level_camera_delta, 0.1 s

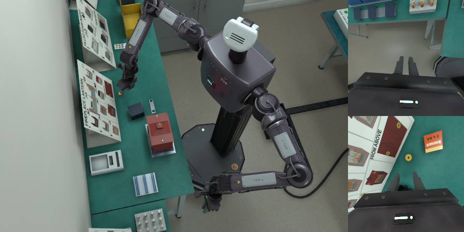R -253 1653 998, -25 97 -4, 67 20 71, 36. L 181 1592 309, -22 92 -33, -18 29 94, 13. Base. Camera 1748, 2 89 45, 100 -2 0

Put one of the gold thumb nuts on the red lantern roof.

R471524521504493485500 L500500500 B500500500
